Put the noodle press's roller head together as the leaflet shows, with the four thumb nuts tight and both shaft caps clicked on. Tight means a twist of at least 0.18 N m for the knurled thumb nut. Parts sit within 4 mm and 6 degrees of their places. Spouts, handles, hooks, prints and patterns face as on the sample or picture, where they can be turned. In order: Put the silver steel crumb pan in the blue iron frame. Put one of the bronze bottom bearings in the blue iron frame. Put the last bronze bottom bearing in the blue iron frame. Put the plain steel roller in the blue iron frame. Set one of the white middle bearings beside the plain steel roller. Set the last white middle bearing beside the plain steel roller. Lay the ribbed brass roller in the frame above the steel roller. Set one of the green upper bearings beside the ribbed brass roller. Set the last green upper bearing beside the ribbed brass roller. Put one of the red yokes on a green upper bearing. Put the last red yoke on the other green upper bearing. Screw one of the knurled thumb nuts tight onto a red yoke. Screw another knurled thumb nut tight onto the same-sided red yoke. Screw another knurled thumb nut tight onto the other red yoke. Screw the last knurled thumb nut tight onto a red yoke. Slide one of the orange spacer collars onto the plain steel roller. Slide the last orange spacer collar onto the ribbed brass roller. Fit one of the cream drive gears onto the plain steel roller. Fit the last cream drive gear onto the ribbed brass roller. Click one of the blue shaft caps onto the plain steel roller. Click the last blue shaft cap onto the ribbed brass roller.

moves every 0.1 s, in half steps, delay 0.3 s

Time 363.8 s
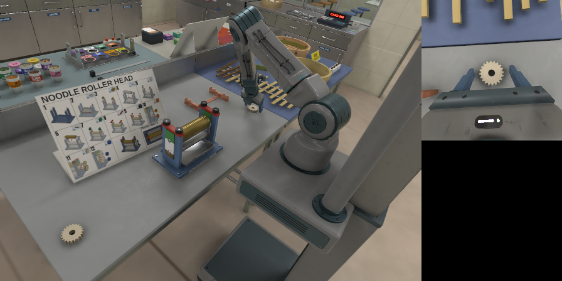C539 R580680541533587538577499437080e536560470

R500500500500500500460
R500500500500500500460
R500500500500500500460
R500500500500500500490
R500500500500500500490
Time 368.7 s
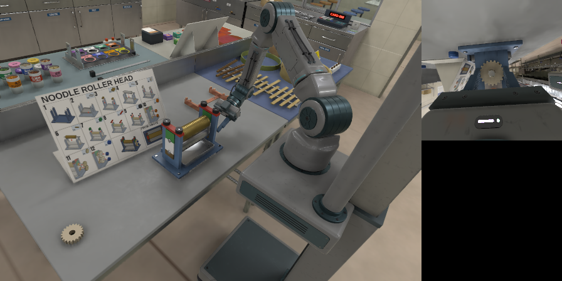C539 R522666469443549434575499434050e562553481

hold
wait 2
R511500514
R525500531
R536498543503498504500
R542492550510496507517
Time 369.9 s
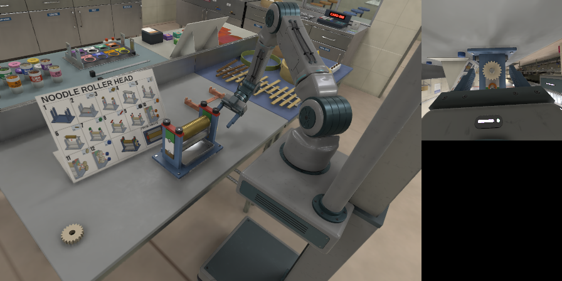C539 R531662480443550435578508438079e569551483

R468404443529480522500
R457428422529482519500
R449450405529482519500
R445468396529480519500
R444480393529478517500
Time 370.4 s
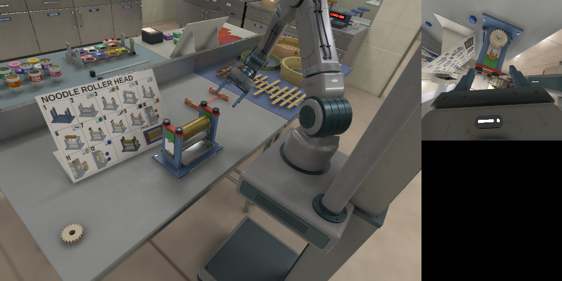C539 R530633477443557441582538458079e575526465

R442490392529478517500
R442496392529480517500
R442498392528478516500
R442500392529478514500
R439502395530478515500
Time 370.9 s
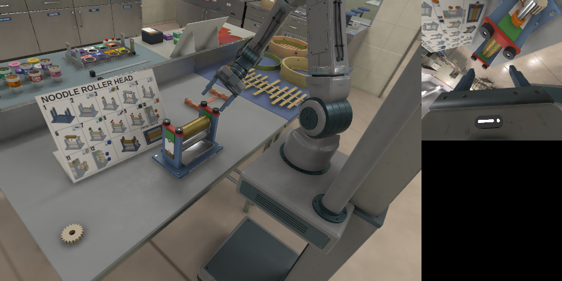C539 R513625446444564448578561491079e573510440

R436500396530478515500
R433500399529476514500
R430500399527476514500
R426500402527476514500
R424500406529476514500
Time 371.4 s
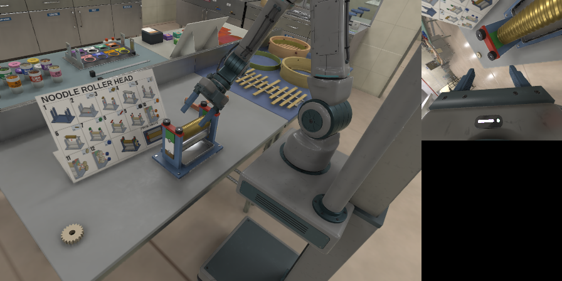C539 R496625417445571455567569526079e568507427

R421500408529474513500
R416500408528474512500
R413500411528474512500
R415500416528476512500
R428498434522480509500e450522461
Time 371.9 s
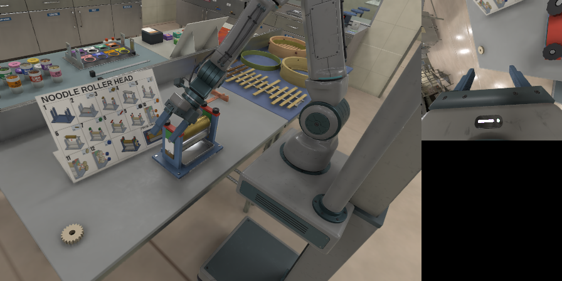C539 R477626394447575461551565556079e558509422

R442498451517484506500e464512435
R449498459515486505500e474508419
R447500455515484505500
R435506447520480505500
R425510435523478507500
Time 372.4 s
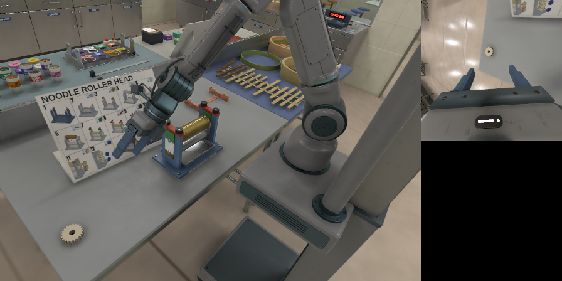C539 R456626374448579468532553579079e543515412

R419520425525476508500
R416534426526474506500
R423556432526472506500
R435580442528470507500
R456604462528470507500
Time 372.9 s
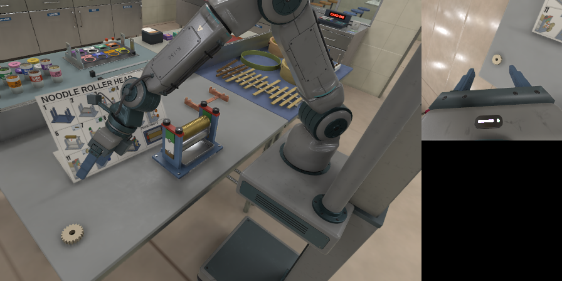C539 R435630357450583474510535593079e531527380

R478618482526470506500
R494618495522472505500
R499608502521476504500
R501582503515484501500
R502554501509490500500
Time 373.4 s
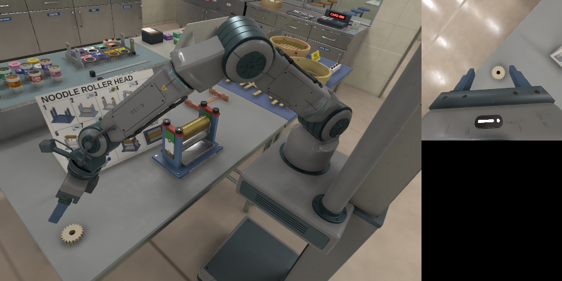C539 R422652346452586482484512598079e519547368

R504528502
hold
hold
hold
hold
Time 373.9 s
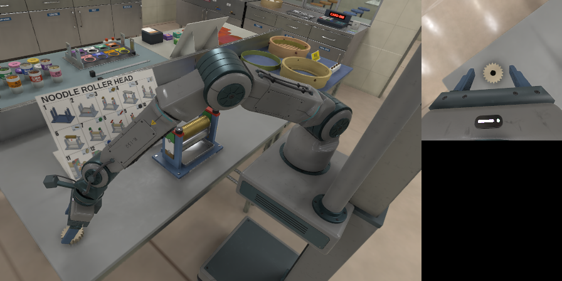C539 R422671347453587485470500595079e513559366

hold
R500500500
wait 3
R499510502
R499522502502500501500
R499532502
R500536500
R501532503
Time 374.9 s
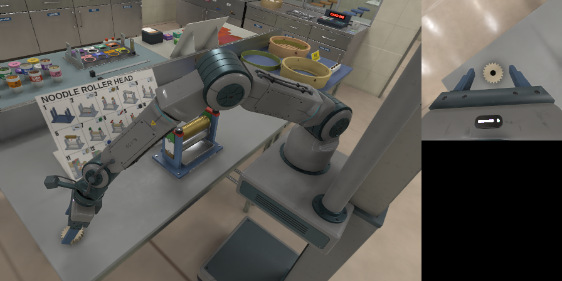C539 R422673347453587485470500596079e512561366

R500522500499500502500
hold
hold
R499498502
R499500502500500500460
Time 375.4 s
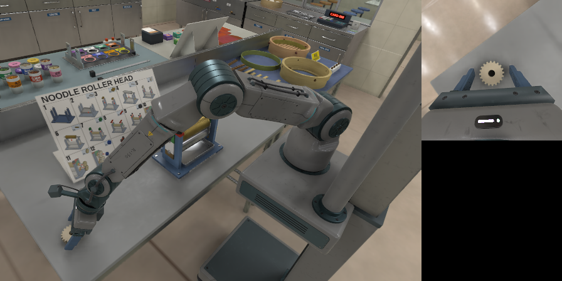C539 R422680347453587486470499596079e510566366

R500500500500500500460
R502500501500500500460
R502498501500500500490
R499498502500500500490
R500500500500500500490
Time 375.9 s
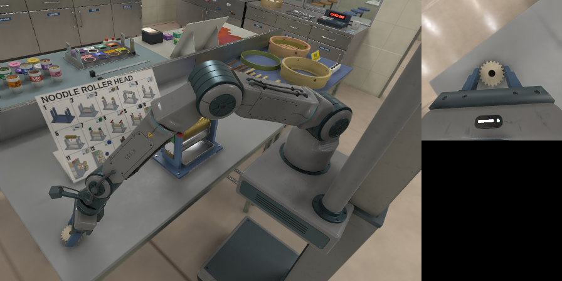C539 R422681347452587486470499596050e510566366

R500500500
hold
hold
hold
hold
R500480500
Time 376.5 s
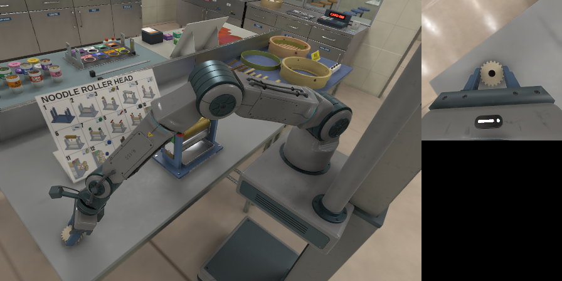C539 R422681347453587486470499596050e510566366

R500456500497504501500
R502426501489512499500
R503406499481520497500
R502388501478526495500
R505380503475528496500
R512378513473528495500
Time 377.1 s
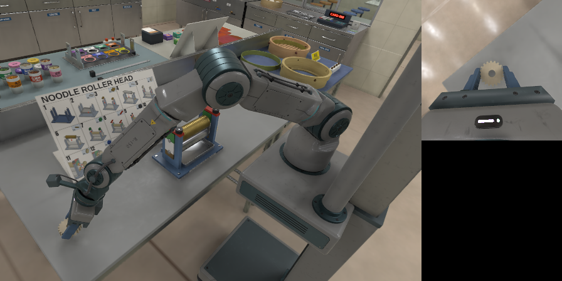C539 R422669347452586484477505597050e513559367

R520382528474528494500
R535396547474528494500
R550414561474528494500
R561432578472528493500
R568450588472526493500e550432597
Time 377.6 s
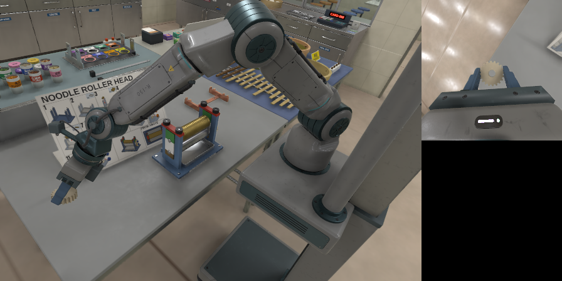C539 R426637351450583477503529596050e524538371

R570464592473526491500e550444597
R571472594473526491500e552454583
R574478593473524491500
R576484594471524490500
R575488596472524488500
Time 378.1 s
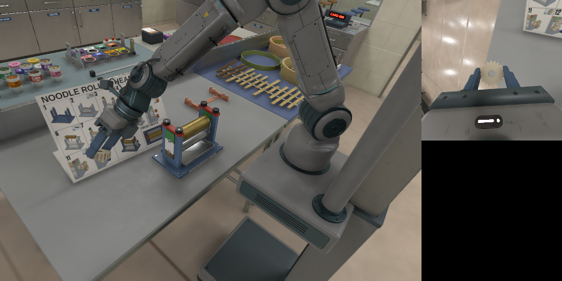C539 R443622373447579469530551581050e539518393

R575492596472524488500
R575494596472524488500
R574496598472524488500
R576498599473524486500
R575498596473524486500
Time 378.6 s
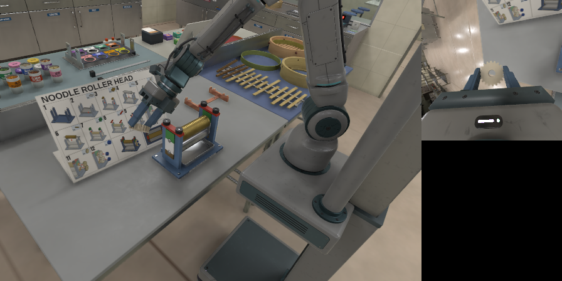C539 R466617401446574461553567552050e556508410

R575500596471524486500
R575502596471522486500
R574502598471522486500
R574504598472522484500
R575506596472520484500
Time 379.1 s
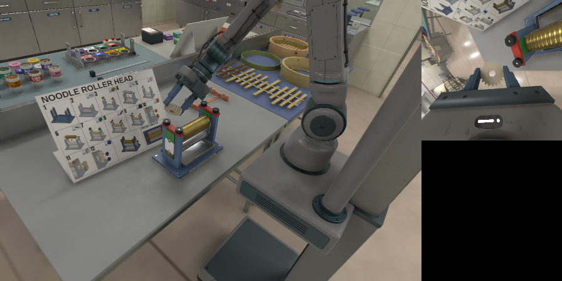C539 R485617424444570455569569522050e562507417

R573506595472520484500
R572508597472520484500
R574510598472520484500
R575516596471520483500e481536569
R574520593471520481500
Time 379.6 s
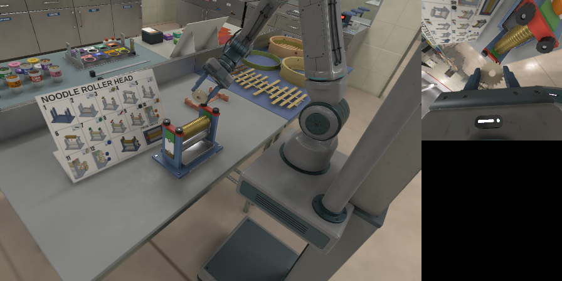C539 R508618452444564447580559486050e562511433

R570526592471520481500
R568534591471518481500
R562554581471518481500
R550576566471518481500
R526598533471518481500
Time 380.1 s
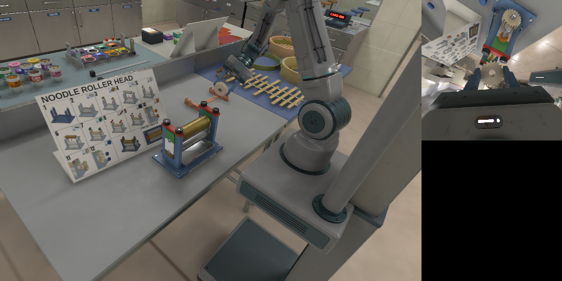C539 R528624478444558441583537457050e559524454

R501608503474518480500
R478592473476516481500
R464564455480512483500
R466532456486508488500
R474508467492504494500
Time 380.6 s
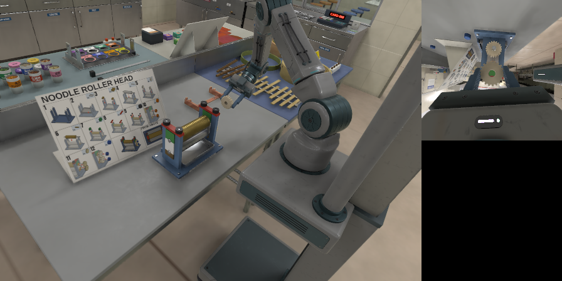C539 R534646485443552436578511439050e555543471

R486500484
hold
hold
hold
hold
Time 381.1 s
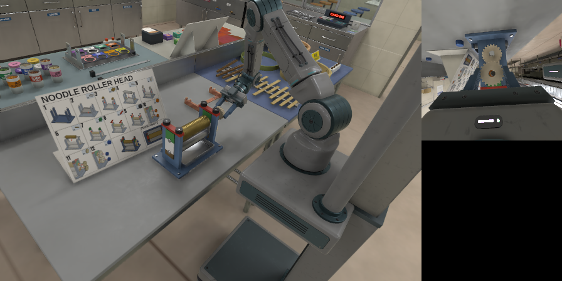C539 R527653477444550434576499435050e549548471

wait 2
R498498495507500508504
R497498492514502516500
R496498491511502514500
R494498490
R491500491
R492500489
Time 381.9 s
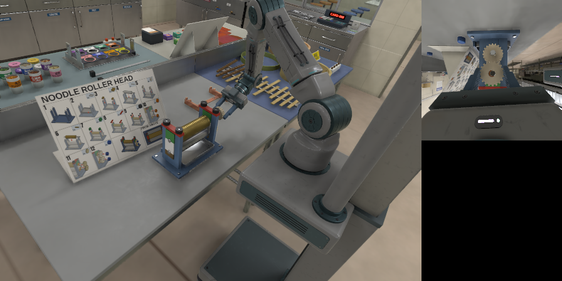C539 R527652476440549438575509434050e550546471

R487500482
R480500477
R480500477
R487498482e486496488
R493498492
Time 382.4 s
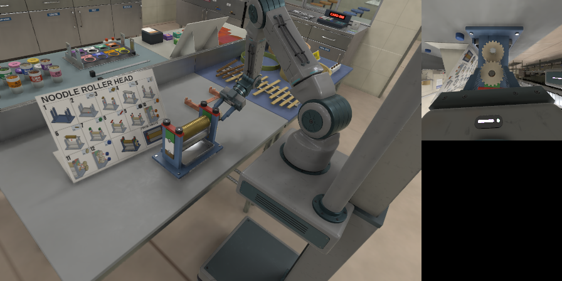C539 R524652472439549438575510434050e549545470

hold
R500500500
hold
R500500500500500500512
hold
hold
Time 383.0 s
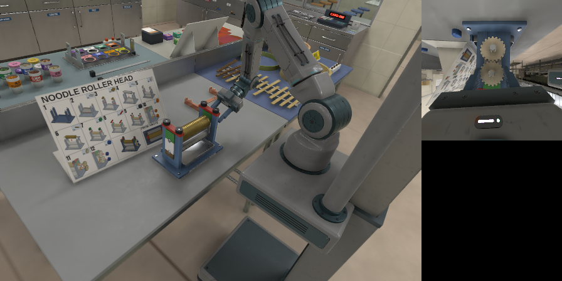C539 R521652469439549438575510434050e547544468

hold
hold
hold
R512500515
R525500531499500497500
R534500540496502491500
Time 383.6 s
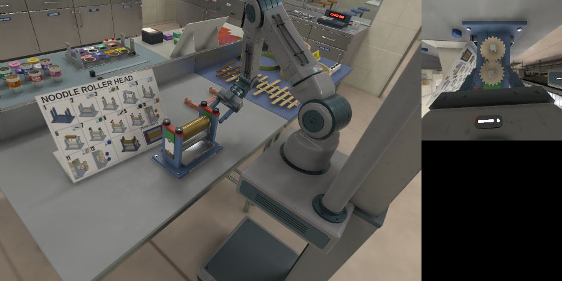C539 R521652469439549438575510434062e547544468

R537502541492506480495
R541504548485514459500
R536506549479520440500
R495508540478524433500
R455510531482528430500
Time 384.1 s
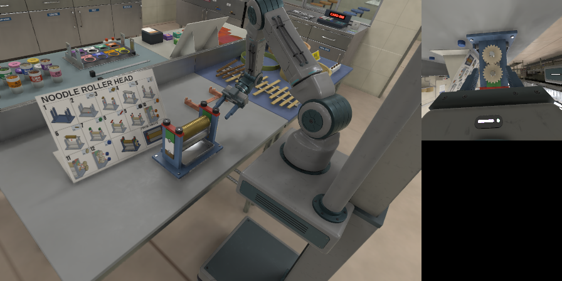C539 R529653478443553437573498432057e549546471

R435512526486532430500
R434510525488534431500
R435510518491536433500
R432510510496538433500
R433510495500540433500
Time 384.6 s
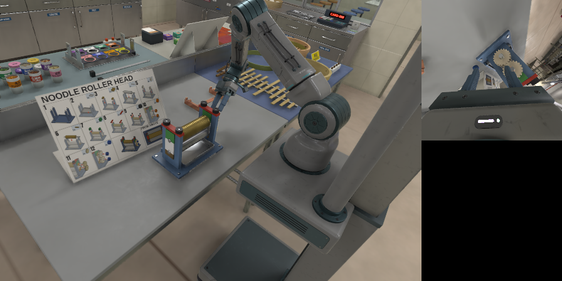C539 R523655488466571438535448422057e537550464

R435510483503542432500
R439510469507544434500
R446510461512546437500
R450514457516546438500
R455522460518546442500
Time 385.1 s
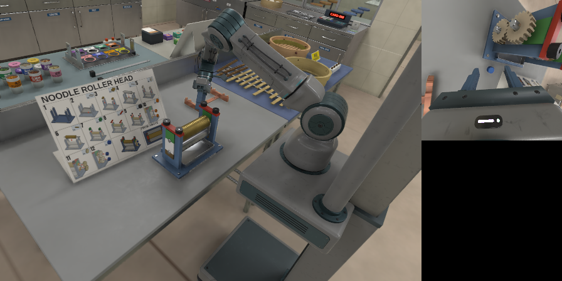C539 R505657488495582444469445423057e520559450

R470536471521542446500
R485548486521538454500
R496546496515526470500
R500534500508514484500
R502518501
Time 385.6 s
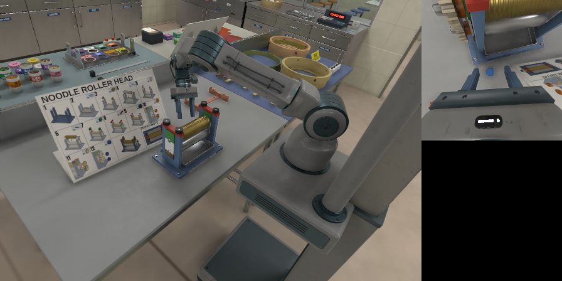C539 R493666479523587456418493444057e505574431

hold
R502500501500500500500
hold
R500500500
hold
hold
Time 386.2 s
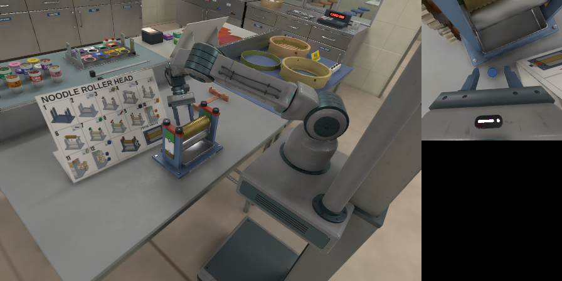C539 R493670479526586457414501449057e504579430

hold
R501510498
R501522498
R501534498
R501538498
R503532499
R502522501
R499512502
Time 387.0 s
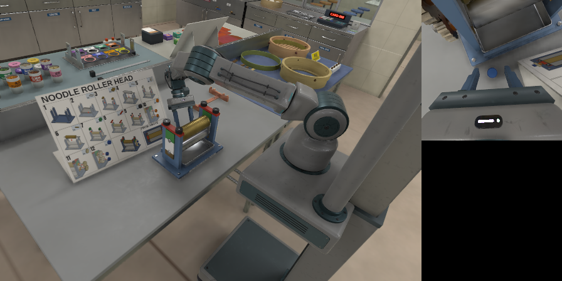C539 R493675479527586457414501449057e504581431

R500504500
hold
R500498500500500500460
R500500500500500500460
R500500500500500500460
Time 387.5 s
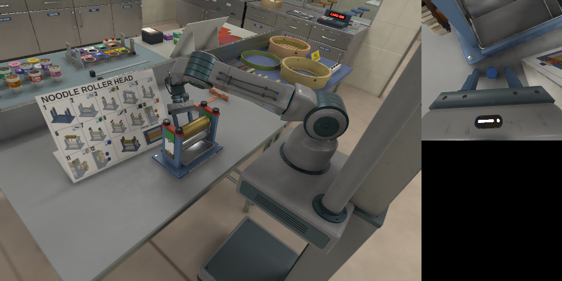C539 R494680479527586457414501449057e504585432

R500500500500500500490
R500500500500500500490
R502500501500500500490
hold
R500500500
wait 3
R500482500499498502500
R502464501496494507500
R509454509488480523500
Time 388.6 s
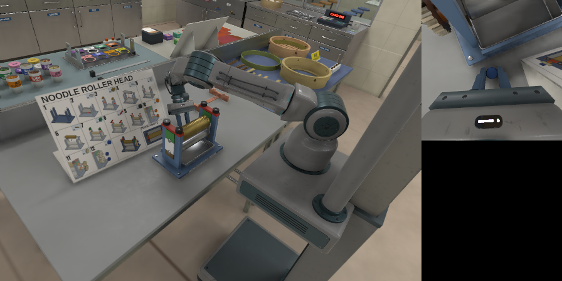C539 R494680479527586457414501449026e504585432

R520456519479466541500
R534468535476460553500
R544482545477456558500
R553490547481456560500
R557492542486456563500
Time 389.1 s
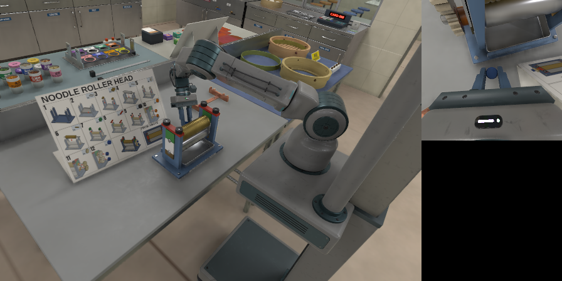C539 R496671480518586453424482438026e506576435

R562494532489456566500
R568494521493458566500
R571494507497460568500
R571494493501460568500
R571492484505462570500
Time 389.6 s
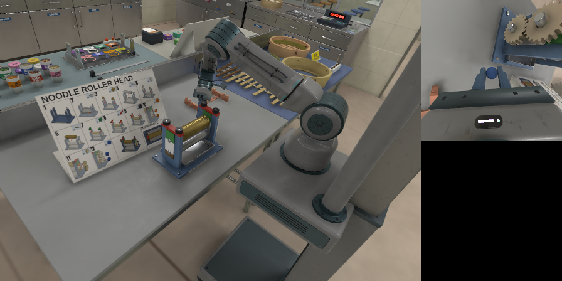C539 R510668491491580441478441423026e520567456

R569492479509464572500
R560492474513468572500
R545494469516470571500
R508494462518474565500
R473494455518478558500
